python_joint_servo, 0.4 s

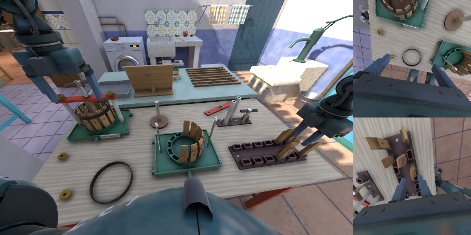R joints 121 72 -124 101 -82 84 -79, 428 -408 161, -1 -1 -100, -97 -26 1, 31. L joints 146 67 -124 110 -64 103 -125, 369 338 319, -2 1 -100, 26 -96 -1, 110. Torso joints 335. Base. Head 7 43. Camera 111 10 508, 73 9 -68, 12 -99 0
right.servo_j([2.104, 1.255, -2.159, 1.760, -1.431, 1.475, -1.379])
right.gripper.move(0.031)
left.servo_j([2.556, 1.164, -2.156, 1.918, -1.121, 1.793, -2.185])
left.gripper.move(0.110)
torso.move(0.335)
base.move(0.000, 0.000, 0.000)
head.move(0.123, 0.750)

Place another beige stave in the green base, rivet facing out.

right.servo_j([2.016, 1.248, -2.178, 1.765, -1.472, 1.376, -1.365])
